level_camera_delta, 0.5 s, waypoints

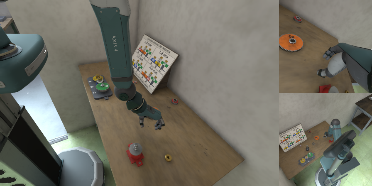R 86 490 363, 0 100 0, 100 0 -5, 48, tips 15 15 125, 23 78 125, 7 78 125. Base. Camera 571, 5 64 77, 100 -8 0

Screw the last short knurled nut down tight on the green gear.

R586534394499519499501t500500500i500500500m500500500 B500500500
